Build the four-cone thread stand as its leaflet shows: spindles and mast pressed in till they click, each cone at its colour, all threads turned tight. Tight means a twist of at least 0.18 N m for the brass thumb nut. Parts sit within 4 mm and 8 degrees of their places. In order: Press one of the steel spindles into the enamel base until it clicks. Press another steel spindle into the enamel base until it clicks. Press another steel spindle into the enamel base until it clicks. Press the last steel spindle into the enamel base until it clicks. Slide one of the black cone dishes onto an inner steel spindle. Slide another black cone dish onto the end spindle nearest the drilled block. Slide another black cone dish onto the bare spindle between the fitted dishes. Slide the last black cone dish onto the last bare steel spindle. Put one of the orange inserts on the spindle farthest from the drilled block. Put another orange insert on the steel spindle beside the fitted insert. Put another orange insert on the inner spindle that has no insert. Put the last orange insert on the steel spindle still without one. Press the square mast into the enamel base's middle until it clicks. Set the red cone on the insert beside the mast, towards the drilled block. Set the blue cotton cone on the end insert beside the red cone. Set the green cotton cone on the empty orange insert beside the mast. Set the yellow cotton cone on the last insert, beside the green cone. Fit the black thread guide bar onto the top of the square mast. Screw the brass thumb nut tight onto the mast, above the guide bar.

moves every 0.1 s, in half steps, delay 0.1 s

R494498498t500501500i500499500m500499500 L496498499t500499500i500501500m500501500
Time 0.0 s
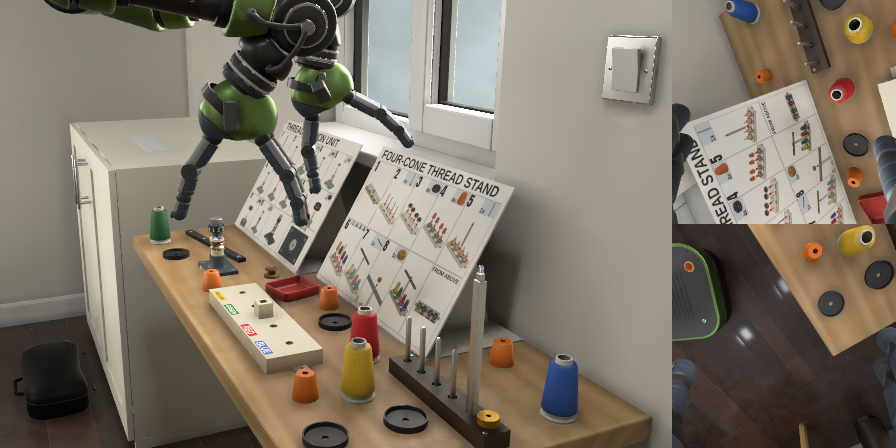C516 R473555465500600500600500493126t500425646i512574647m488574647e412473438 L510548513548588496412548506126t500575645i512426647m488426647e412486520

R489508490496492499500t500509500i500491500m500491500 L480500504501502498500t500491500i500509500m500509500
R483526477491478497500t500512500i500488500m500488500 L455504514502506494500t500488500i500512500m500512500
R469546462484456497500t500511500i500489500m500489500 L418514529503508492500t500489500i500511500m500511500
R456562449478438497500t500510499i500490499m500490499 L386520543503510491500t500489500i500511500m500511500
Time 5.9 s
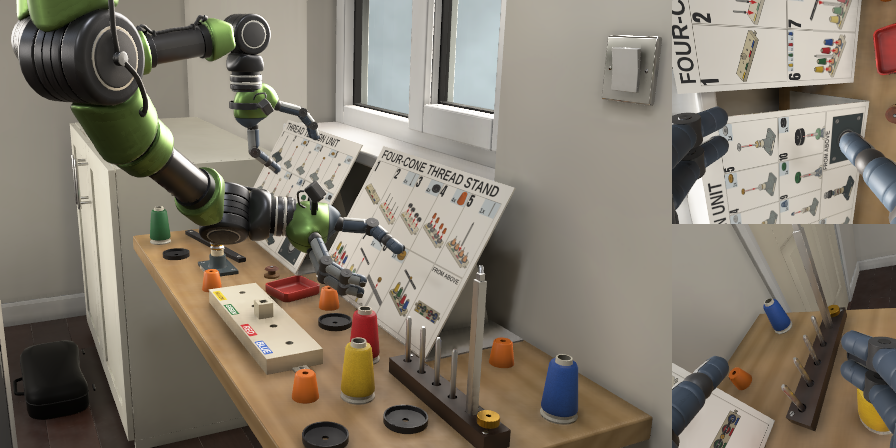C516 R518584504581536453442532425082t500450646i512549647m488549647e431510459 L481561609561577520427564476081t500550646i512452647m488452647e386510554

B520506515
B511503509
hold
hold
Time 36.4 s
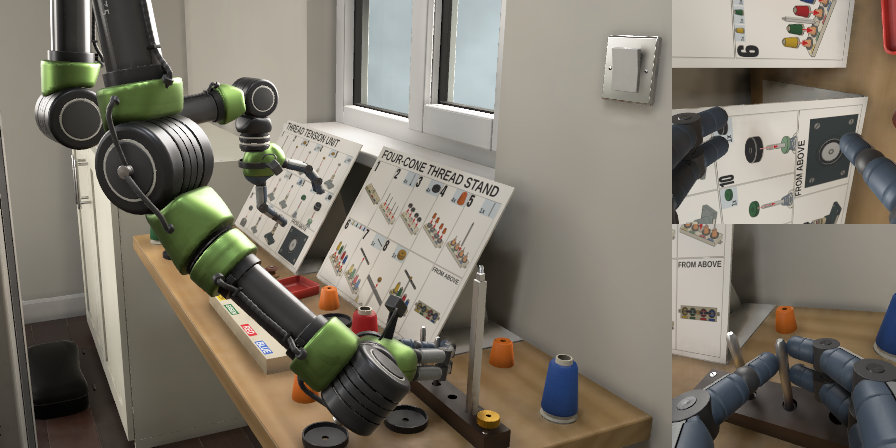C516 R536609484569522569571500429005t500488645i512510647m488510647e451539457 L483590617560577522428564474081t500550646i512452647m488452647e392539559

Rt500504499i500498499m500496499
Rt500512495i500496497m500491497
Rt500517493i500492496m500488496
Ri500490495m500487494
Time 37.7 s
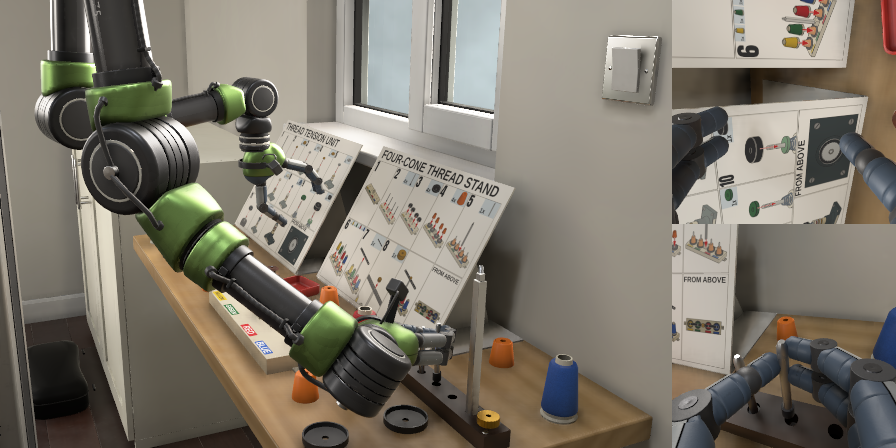C516 R537603485569523569571500429002t500490644i512508646m488509647e446540459 L483590617560576522428564474081t500550646i512452647m488452647e392539559

R521454573501492503500
R514446596501490503500
R493440612503488503500
R468438618502486505500
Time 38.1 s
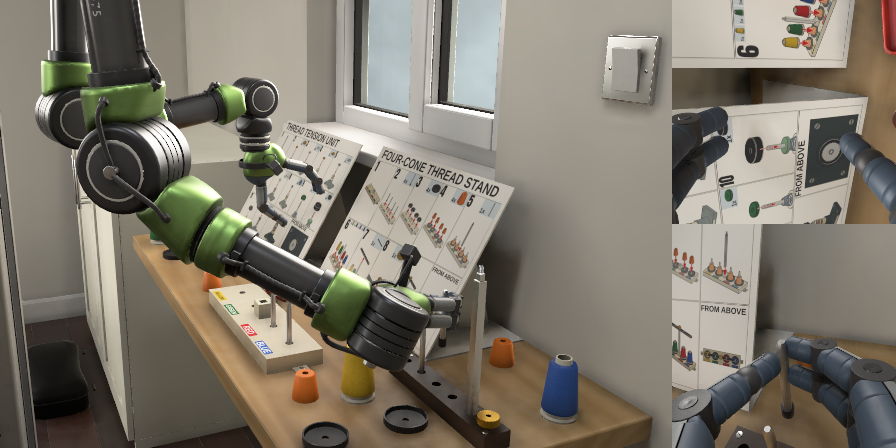C516 R540595498565524573574502433002t500490644i512508646m488509647e444540460 L483590617560577522428564474081t500550646i512452647m488452647e392539559

R441442617502486505500
R417452611502486505500
R398466600502486505500
R386478590502486505500
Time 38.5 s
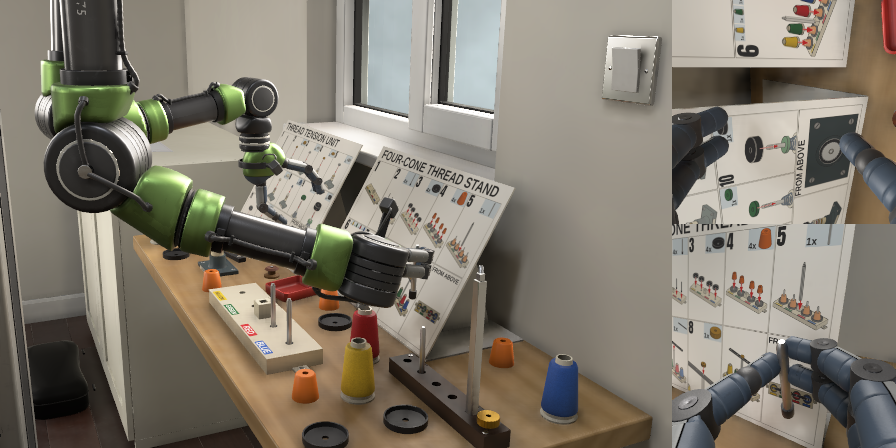C516 R530586519558526578579505439002t500490644i512508646m488509647e433540462 L483590617560576522428564474081t500550646i512452647m488452647e392539559

R378490578503486503500
R371502572503488503500
R366516564503488503500
R364524557502488505500t500513494m500485493
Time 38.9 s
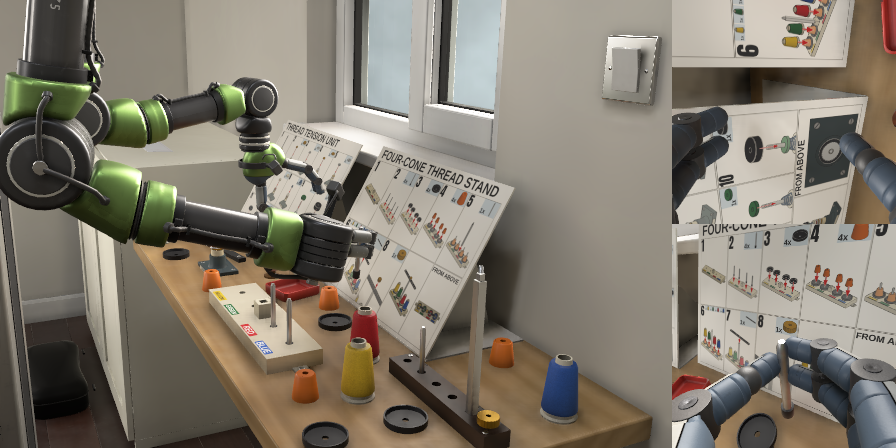C516 R508584534551526582583508446002t500490644i512508646m488509647e420538457 L483590617560577522428564474081t500550646i512452647m488452647e392539559

R364534550502488505500
R367542547501488504500
R376548540501488503500
R389550534501490503500
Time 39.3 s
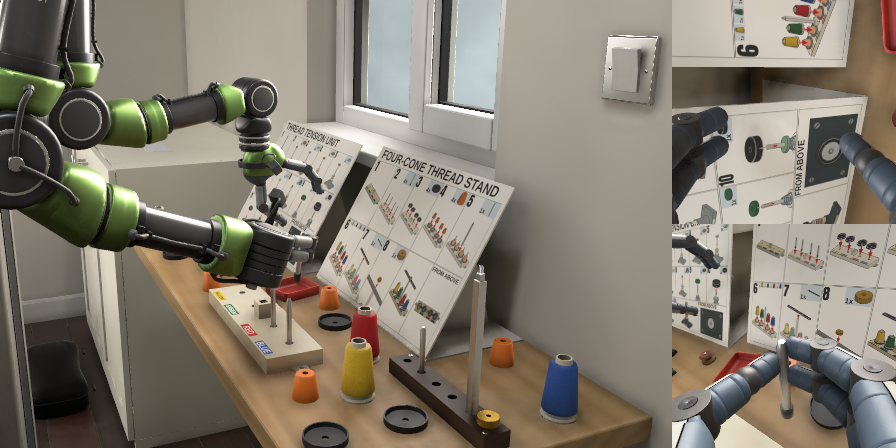C516 R484590544545527585587511451002t500490644i512508646m488509646e414535446 L483590617560576522428564474081t500550646i512452647m488452647e392539559

R409548526501490503500
R430544520499492502500
R458538517499494502500
R481532517
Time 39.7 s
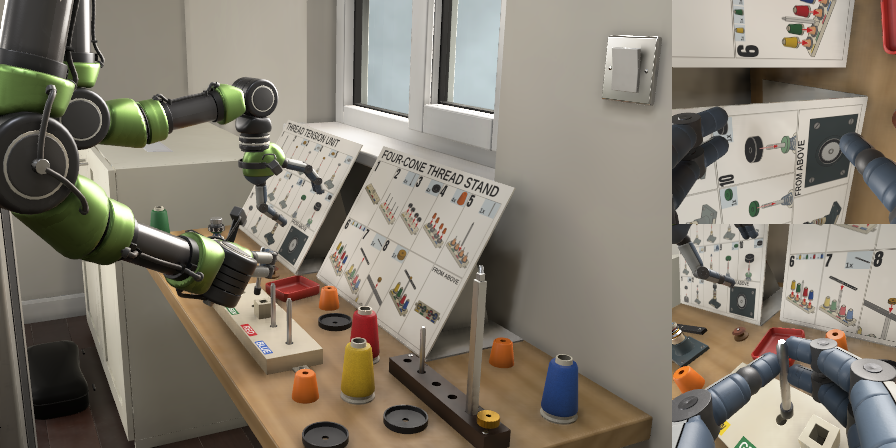C516 R469599549540527587589512456002t500490644i512508646m488508646e419535438 L483590617560576522428564474081t500550646i512452647m488452647e392539559

R496522511
hold
hold
hold
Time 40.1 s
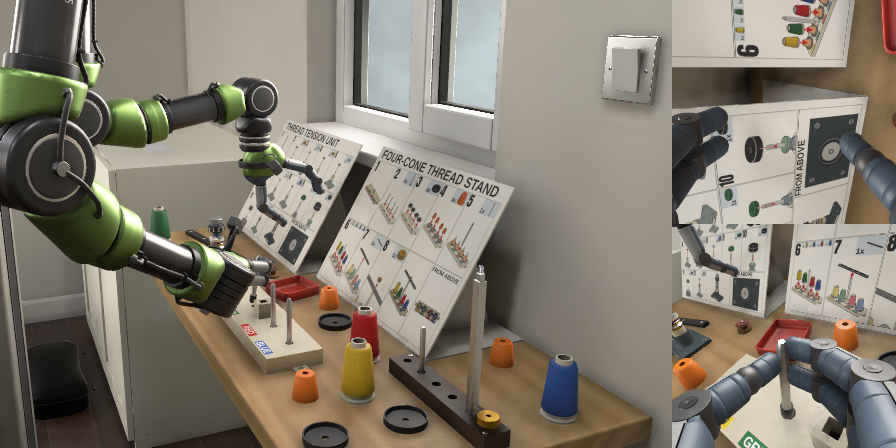C516 R468602551539528588589513457002t500490644i512508646m488508646e422536439 L483590617560577522428564474081t500550646i512452647m488452647e392539559

hold
R500500500
R501502503
R502504505
R501508504
R501510504
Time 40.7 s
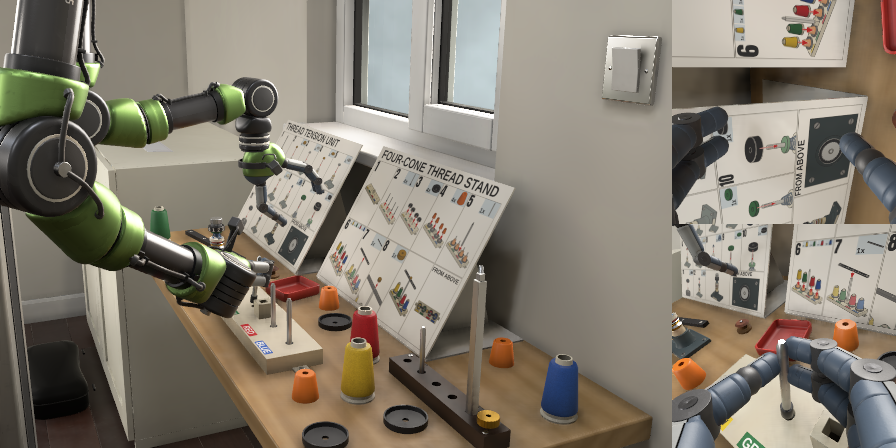C516 R468603552539528588589513457002t500490644i512508646m488508646e423536440 L483590617560576522428564474081t500550646i512452647m488452647e392539559

R499510504
R499510504
R497510501
R496506501498500493500
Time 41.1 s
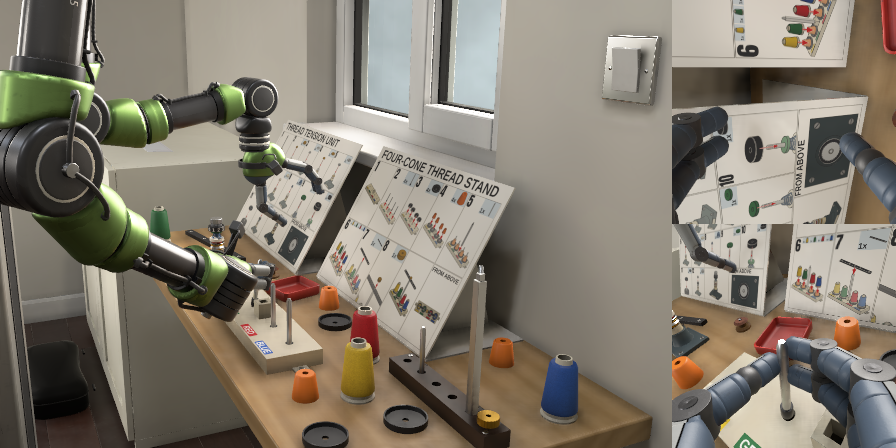C516 R468605553539528588589513457002t500490644i512508646m488508646e424537442 L483590617560577522428564474081t500550646i512452647m488452647e392539559

R489502501495500484500
R485502501493500478500
R484504503493500478500
R489504502493500483500
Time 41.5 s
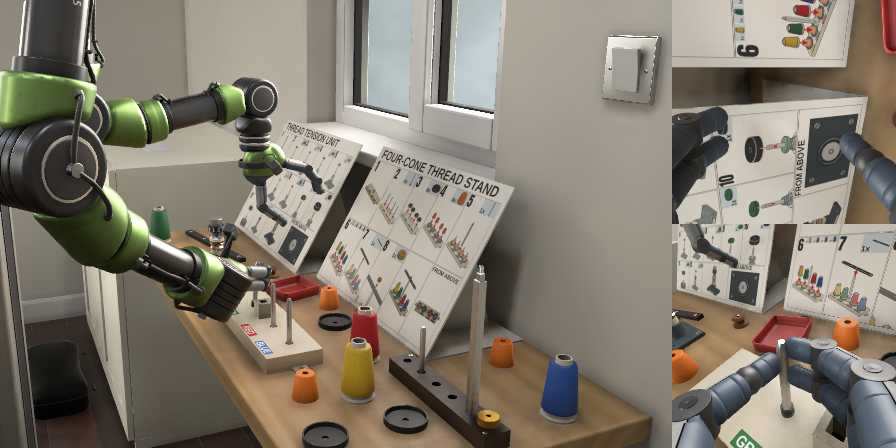C516 R467606553541527587590505456002t500490644i512508646m488509646e425537440 L483590617560577522428564474081t500550646i512452647m488452647e392539559

hold
Rt500512495i500490496m500484492
hold
hold
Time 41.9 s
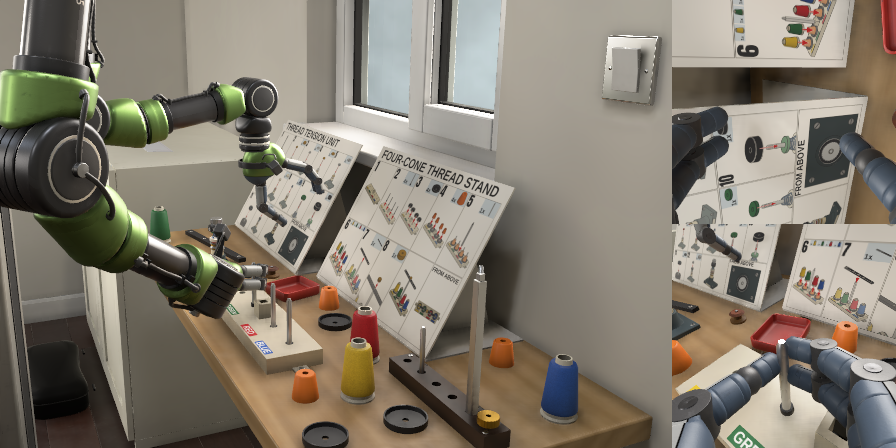C516 R466606553543526586590496456002t500490644i512508646m488508646e426536439 L483590617560577522428564474081t500550646i512452647m488452647e392539559

R498508499t500516493i500488494m500483491
R498516499t500523488i500482491m500477487
R498522499t500524487i500481491m500476487
R498520499
